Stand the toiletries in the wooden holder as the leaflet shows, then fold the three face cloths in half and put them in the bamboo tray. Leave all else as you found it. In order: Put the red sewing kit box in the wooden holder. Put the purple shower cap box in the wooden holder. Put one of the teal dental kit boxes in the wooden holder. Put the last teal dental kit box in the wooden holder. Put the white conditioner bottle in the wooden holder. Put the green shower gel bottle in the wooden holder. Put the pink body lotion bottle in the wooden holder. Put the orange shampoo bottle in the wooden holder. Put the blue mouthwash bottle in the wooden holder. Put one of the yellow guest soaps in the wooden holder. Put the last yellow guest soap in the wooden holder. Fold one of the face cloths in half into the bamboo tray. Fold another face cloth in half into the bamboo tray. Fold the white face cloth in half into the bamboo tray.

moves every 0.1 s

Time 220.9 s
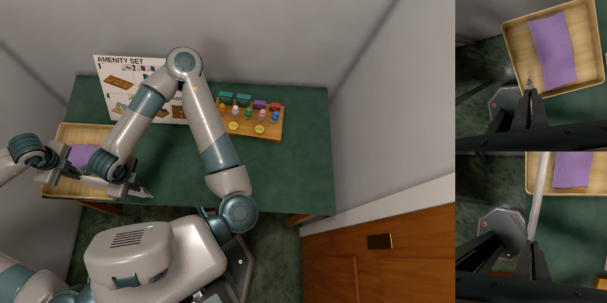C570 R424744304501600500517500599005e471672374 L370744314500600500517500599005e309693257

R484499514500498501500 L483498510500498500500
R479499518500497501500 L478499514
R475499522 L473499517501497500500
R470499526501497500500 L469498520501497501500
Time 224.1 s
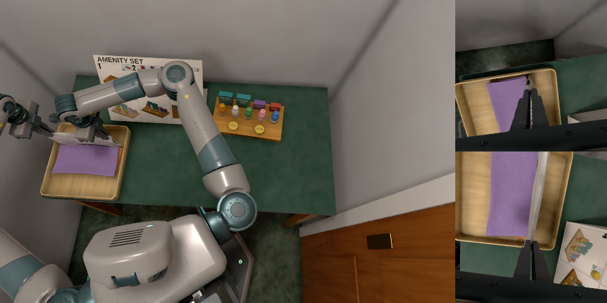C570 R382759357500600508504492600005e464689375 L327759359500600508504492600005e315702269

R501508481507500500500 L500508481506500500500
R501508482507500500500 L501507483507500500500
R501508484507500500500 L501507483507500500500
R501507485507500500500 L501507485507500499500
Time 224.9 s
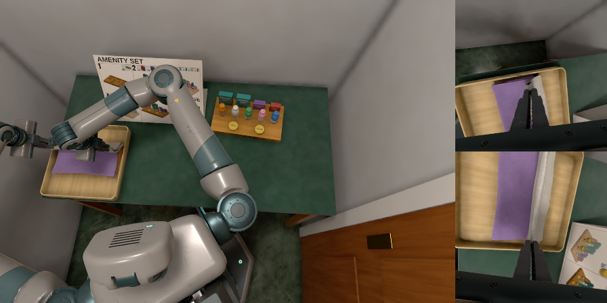C570 R382764347501597523504477597005e456688371 L327764349501597523504477597005e307708251

R501507488507500500500 L501506488507500500500
R501507488507500500500 L501507488507500499500
R501507488507500500500 L501507487507500499500
R500507488507500500500 L500507488507500500500
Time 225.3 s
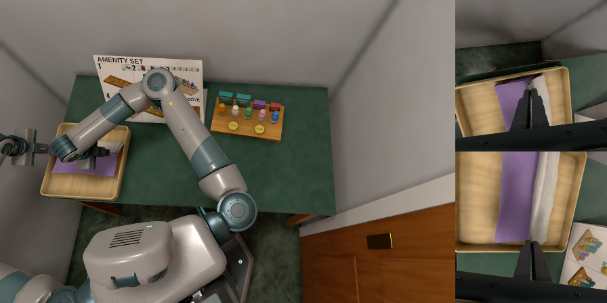C570 R381767343501595530504470595005e452688368 L327767345501595530504470595005e305710243

R501507489507500500500 L501507489507500500500
R501507490507500500500 L501507489506500500500
R501507490507500500500 L501507490506500500500
R501507490507500499500 L501506490507500499500
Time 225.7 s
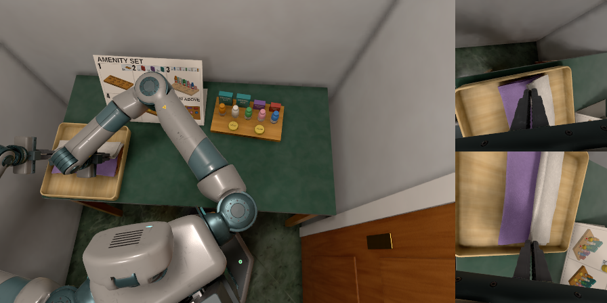C570 R381769340501593537504463593005e447688365 L326770342501593536504464593005e303713236

R501507490507500499500 L501507490507500499500
R501507489507500500500 L500507490507500500500
R501508490507500500500 L501507490507500500500
R501508490507500500500 L501507490507500500500
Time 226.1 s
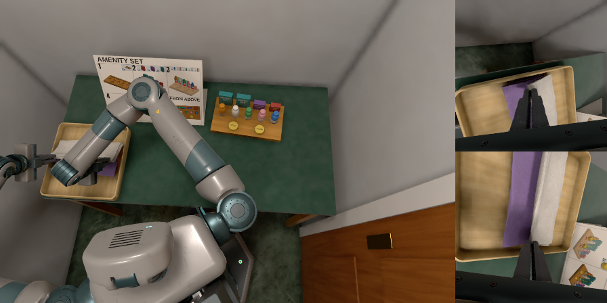C570 R381772337502590544504456590005e442689361 L326772339502590543504457590005e302715228

R501507490506500500500 L501507490507500500500
R501507490506500500500 L500507490507500500500
R501507491507500500500 L501507491507500500500
R501508491507500499500 L501507491507500500500
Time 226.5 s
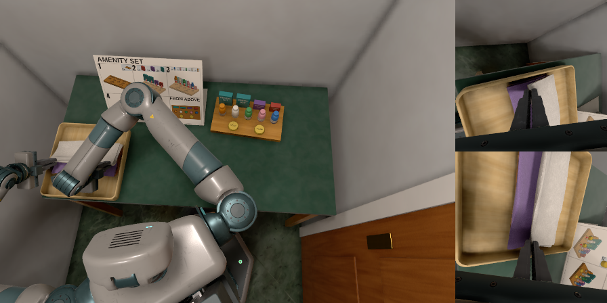C570 R381775334502587550504450587005e437690357 L326775336502587550504450587005e302717221

R501508491507500499500 L501507491507500499500
R501508492507500499500 L501507491506500499500
R501507492506500500500 L500507492506500499500
R501507492506500500500e487503487 L501508492506500500500
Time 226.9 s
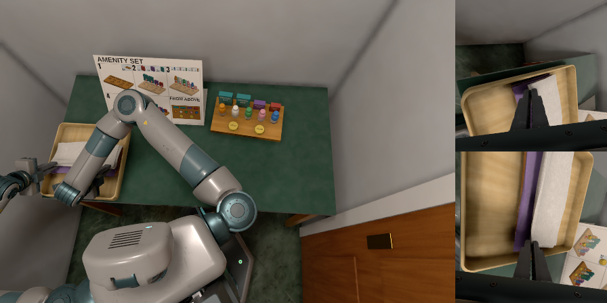C570 R381778331502583556503444583005e432692353 L326778333502583556503444583005e302719214

R501507492506500500500e485503484 L501508493507500500500
R501508492507500500500 L501508492507500500500
R501507492507500500500 L501507492506500500500
R501506493506500500500 L501506493505500500500
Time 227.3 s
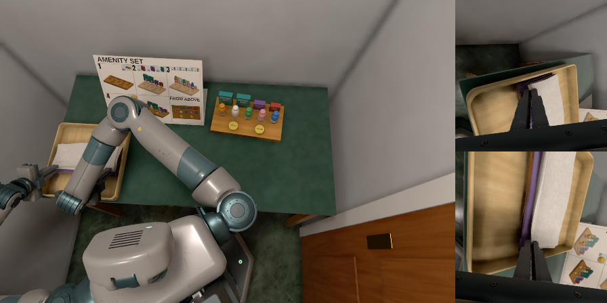C570 R381780328503579562503438579005e428693348 L326781331503579561503439579005e303721208

R501505495 L501504495504500500500
L501502497503500500500
R501501498501500500500 L501500498
R501500499 L501499499
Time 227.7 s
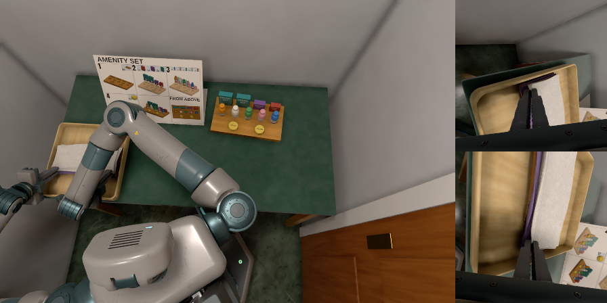C570 R381782327503577564503436577005e426694345 L326782330503577564503436577005e303722205

hold
hold
hold
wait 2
R502499500500500500515 L501499499500500500515
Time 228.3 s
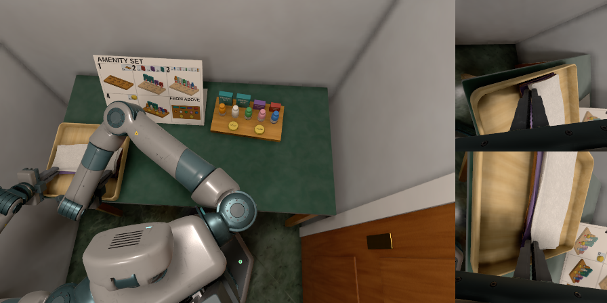C570 R381782327503577564503436577005e426694345 L326782329503577564503436577005e303722204

hold
hold
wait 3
R501496495 L502496495
R501493489499500500500 L502493490499500500500
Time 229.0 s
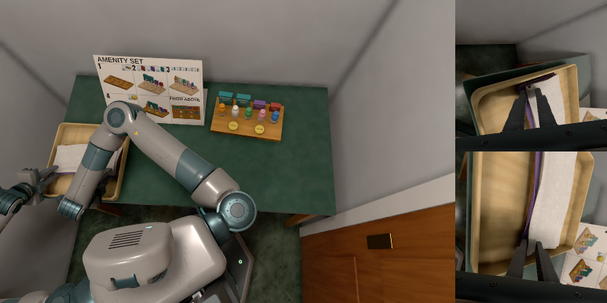C570 R381782327503577564503436577020e426694345 L326782329503577564503436577020e303722204

R502489482498500500500 L502488484498500500500
R502485479497500501500 L502485480497500501500
R502482480495500501500 L502481481495500501500
R502478483493500501500 L502478483493500501500
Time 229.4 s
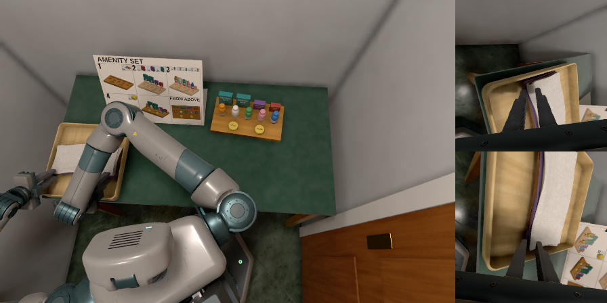C570 R381778321502579562503438579020e425692344 L326778323502578562503438578020e303719200

R502475488490500501500 L502475489490500501500e496483509
R502472493488500501500 L502472493487500500500
R502469496486500501500 L503469497485500501500
R504468498484500500518 L505467498484501501518
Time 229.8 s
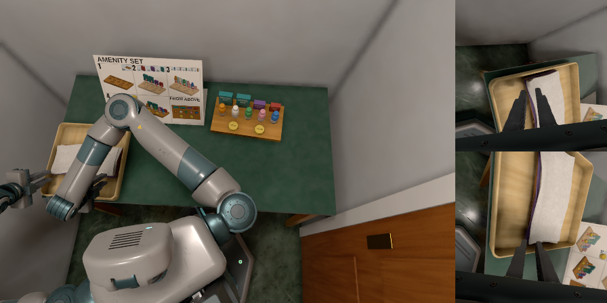C570 R381770318501585552504448585020e429688349 L326770321502585552503448585020e302713204

R508467499484500500500 L508467499484501501500
R512468500484500501534 L512467500483500501519
R517469502484500501500 L517469502483500501500
R521470504483500501518 L521469503483500501518
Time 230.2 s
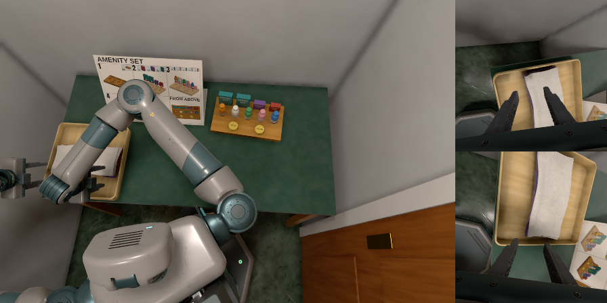C570 R384760318501593536504464593056e439684357 L329760321501593536504464593056e301708217

R524471505483500501500 L524470504483500501500
R525472505483500501518 L525471505483500501518
R525472504484500501500 L526472505483500501500
R524473504485500500518 L525472504484500501518
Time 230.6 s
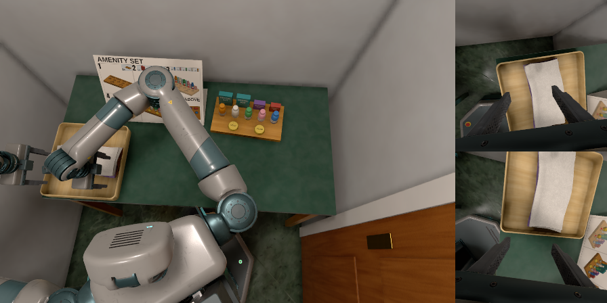C570 R391751320500598518504482598092e452683367 L336751322501598518504482598092e302702235

R522476504486500500500 L522475503486500501500
R519479503488500500518 L519478503488500501518
R515484502490500500500 L515483502491500501500e510483530
R511488502493500500500 L512487502493500501500e508481521
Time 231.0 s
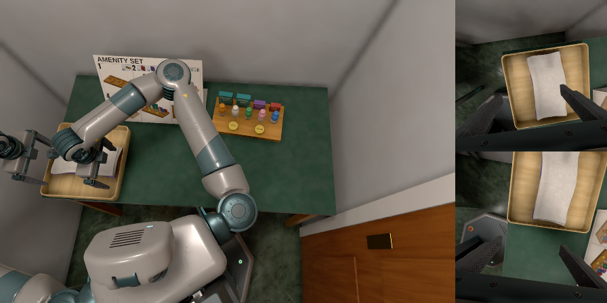C570 R397744321500600504504496600128e462684373 L343744324500600504504496600128e306696247

R507493501
L504496500498500500500
hold
hold
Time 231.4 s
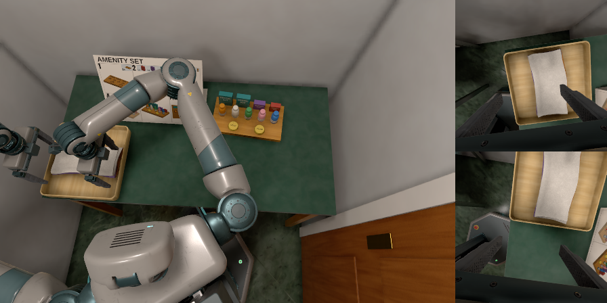C570 R399742322500600500504500600128e464684374 L344742324500600500504500600128e307692250

hold
hold
hold
hold
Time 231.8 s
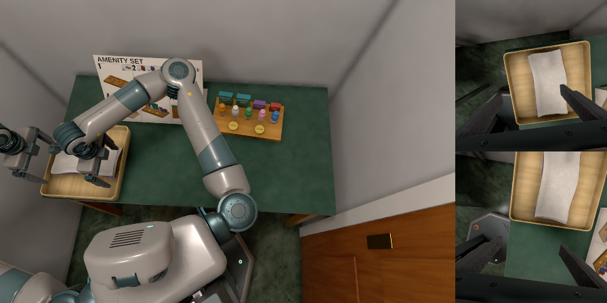C570 R399742322500600500504500600128e464684374 L344742324500600500504500600128e307692250

hold
hold
hold
hold
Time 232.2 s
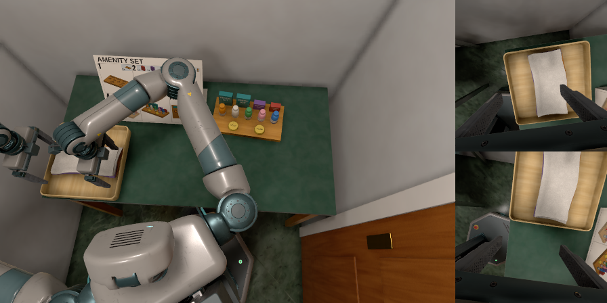C570 R399742322500600501504500600128e464684374 L344742324500600500504500600128e307692250

done
